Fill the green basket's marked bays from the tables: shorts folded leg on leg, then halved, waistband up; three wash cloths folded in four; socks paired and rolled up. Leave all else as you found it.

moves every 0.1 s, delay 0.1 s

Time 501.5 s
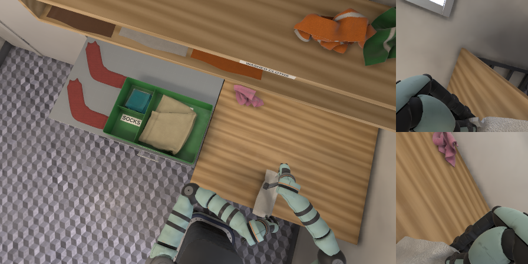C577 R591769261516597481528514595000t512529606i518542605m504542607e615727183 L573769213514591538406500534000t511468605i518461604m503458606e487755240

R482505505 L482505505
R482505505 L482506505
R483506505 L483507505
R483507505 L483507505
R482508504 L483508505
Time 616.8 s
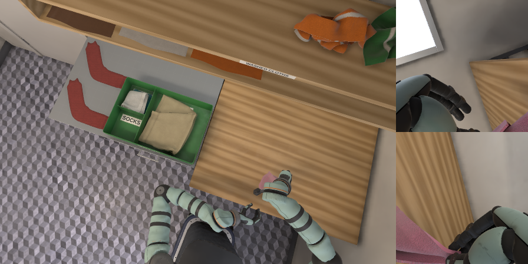C577 R585739250544582463540518590001t512530605i518545606m504545605e602709186 L559774222560553560429500571023t512479605i517443606m503443605e455776238

R499499499494498492500 L503503496
R499500498494498492500e487494504 L503503497501501500500
R499499498494498492500 L504503497
R499499499495499493500 L504503496500501500500
R499499499495499493500e487496504 L503503496
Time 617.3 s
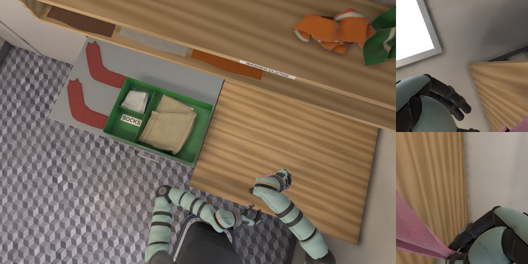C577 R585739250558569456540523589001t512530605i518544606m504545605e595706188 L561776221561553559430500572023t512479605i517443606m503443605e457778237

R500499499495498493500 L503503497500501500500
R499499498496498494500 L502502497500501500500
hold
R500498499499500499500 L501499499
hold
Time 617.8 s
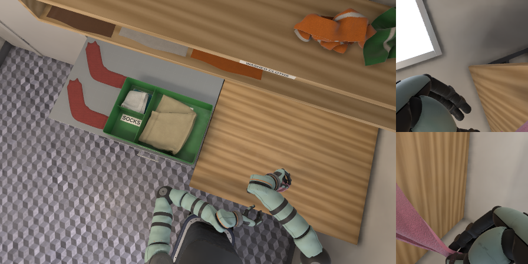C577 R585739250565560453541525588001t512530605i518544606m504545605e591704190 L562778220562553558431500573023t512479605i517443606m503443605e458779236

hold
hold
hold
L500498498
hold
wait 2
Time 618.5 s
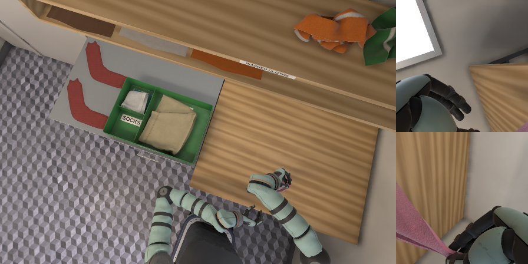C577 R586739250565559452541526588001t512530605i518544606m504545605e590704190 L563778220562553558431500573023t512479605i517443606m503443605e458779236

hold
hold
hold
hold
R500498497501496502500 L498498500500501500500
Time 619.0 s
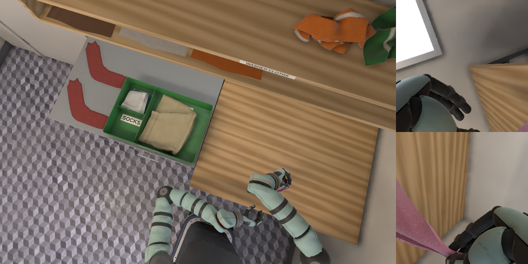C577 R586739250565559452541526588001t512530605i518544606m504545605e590704190 L563778220562553558431500573023t512479605i517443606m503443605e458779236

R500498496502493503500 L496498501500502500500
R500497496502492504500 L496498502500503500500
R500497496501491504500 L496499502
R500497496501491504500 L496499502501502500500
R500497496502491505500 L495499502500503500500
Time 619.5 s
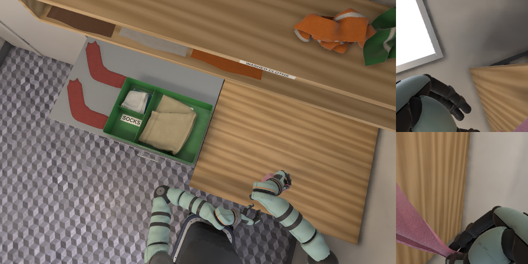C577 R586739249567564462528526592001t512530605i518545606m504545605e597705187 L561778221564553556434500575023t512479605i517443606m503443605e455777237

R500497496502490505500 L495498502500503500500
R500498495502490504500 L495498502500502500500
R500497495502490504500 L496498502500502500500
R500497496502489505500 L495499502500503500500
R500498496501489505500 L495499502500503500500
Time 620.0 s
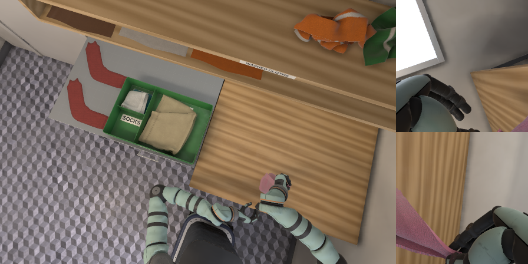C577 R586738248567572479505523597001t513531605i518545606m504545605e606709183 L558778223567553553438500579023t512479605i517443606m503443605e450775238

R500497496501490505500 L495499502500503500500
R500497496502489505500 L495499503500503500500
R500497495502489505500 L495499503500503500500
R500497495502489506500 L496498502500503500500
R500498496502489506500 L496498502501503500500
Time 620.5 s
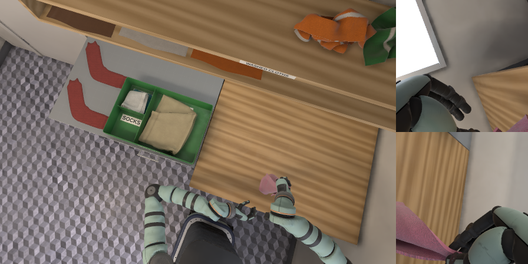C577 R586738247562578496482519597001t513531605i518545606m504545605e615715179 L556778225570553548443500582023t512479605i517443606m503443605e445772239

R500498496502488505500 L495499503501503500500
R500497496502488505500 L495499503500503500500
R500497496502489505500e511518494 L495499503500503500500
R501498496502489505500 L495498502500503500500
R500498496501488505500 L496498503500503500500
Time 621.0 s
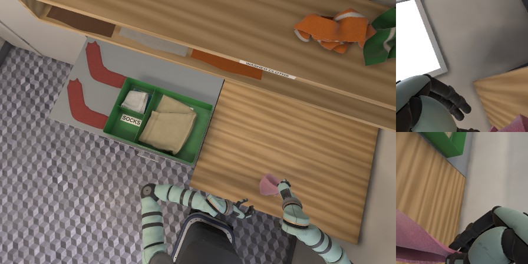C577 R586737246553584512459512591001t513531605i518545606m504545605e622723174 L553778227572553544448500585023t512479605i517443606m503443605e441769239

R499497496501487505500 L496498503500503500500
R500498497500487504500 L495499502500503499500
R500498497498487503500 L495499502500503499500
R499498497498487502500 L496499503500503500500
R499498497498488502500 L496499503500503500500
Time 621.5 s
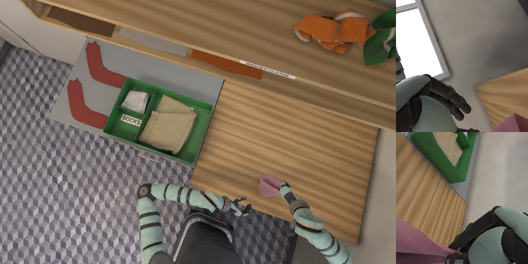C577 R585737245541588524437509577001t513531605i518545606m504545605e626729171 L551778229575552540453500588023t512479605i517443606m503443605e438767239

R500498497498488502500 L496499502501504500500
R500498497498487502500 L496499502501504500500
R500498497498487502500 L496499502500503499500
R499498497498488503500 L496499502500503499500
R499498497498488503500 L496499503500503500500
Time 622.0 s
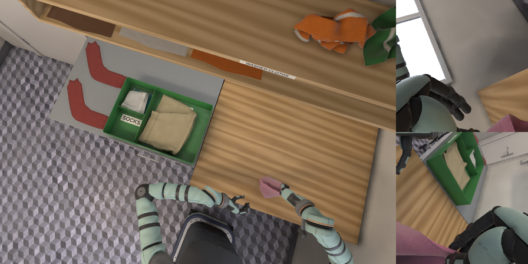C577 R585737244531590529420508559001t513531605i518545606m504545605e627733170 L549778231578552535459500591023t512479605i517443606m503443605e436766239

R500498497498488502500 L496499503500503500500
R500498497499488502500 L497499502500503499500
R500498497499488502500 L497499502501503499500
R500498497498488502500 L497500502501503500500
R499498498498489502500 L496500502500503500500
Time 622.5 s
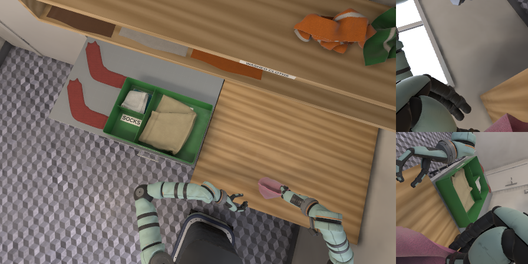C577 R585737244521592532409506541001t513531605i518545606m504545605e627735171 L547778232580551531464500593023t512479605i517443606m503443605e434767238

R499498498498489502500 L496499502500503500500
R500498498499489502500 L497499502500503500500
R500498498499489502500 L498499502500502500500
R500499497498490501500 L498499502500502499500
R500499497498490501500 L497499502500503499500
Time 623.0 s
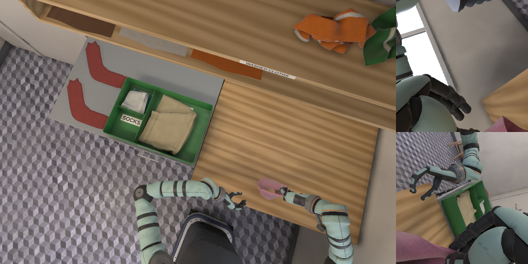C577 R584736243509594533402503518001t513531605i518545606m504545605e626736173 L546779234582551526469500595023t512479605i517443606m503443605e434768238

R499498498499490502500 L497500501500503500500
R499498498499491502500 L498500501501502500500
R500498498499492501500 L498499501501502500500
R500498498499495501500
hold
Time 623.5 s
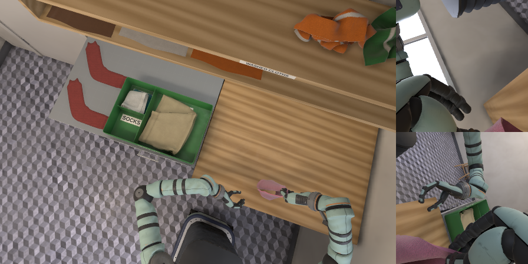C577 R584736242500595531400500501001t513531605i518545606m504545605e624735175 L545779235584550523474500597023t512479605i517443606m503443605e434769237

hold
hold
hold
hold
hold
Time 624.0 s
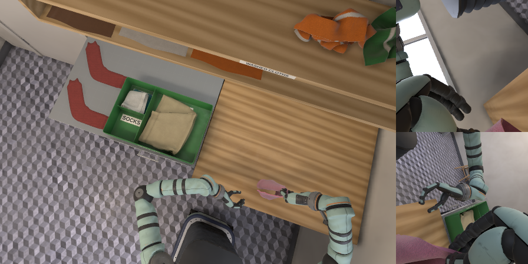C577 R584736242500595531400500500001t513531605i518545606m504545605e624735175 L545779235584550523474500597023t512479605i517443606m503443605e434769237

hold
hold
hold
hold
hold
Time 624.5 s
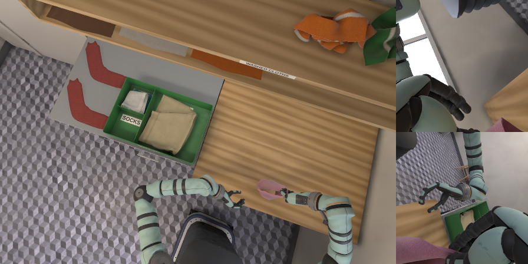C577 R584736242500595531400500500001t513531605i518545606m504545605e624735175 L545779235584550523474500597023t512479605i517443606m503443605e434769237

hold
L505501503500505499500i500499500m500499500
L511504506500510498500
L515506506500512497500
L516506506500512497500
L517506507500513497500
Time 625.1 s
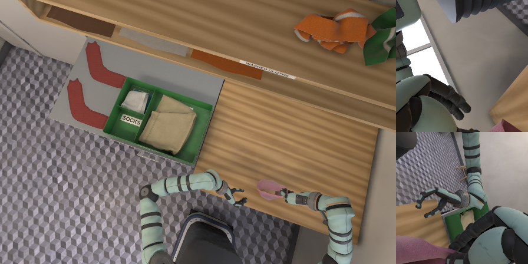C577 R584736242500595531400500500001t513531605i518545606m504545605e624735175 L549781237587548512486501599024t512479605i518442606m503442605e441772238

L517507507501514497500
L516506507501513497500
L516505507500512497500
L515505506500512498500
L512505505501510498500e534499498
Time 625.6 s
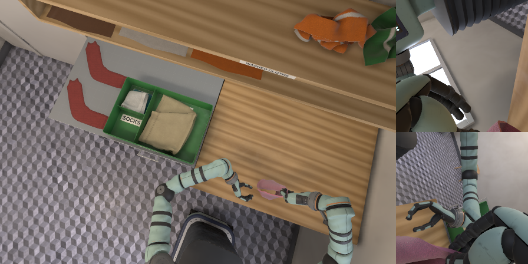C577 R584736242500595531400500500001t513531605i518545606m504545605e624735175 L559785241590542488512501599024t512479605i518442606m503442605e459773239

L507502502501506499500e522502497
Le509500499
L499498499
hold
hold
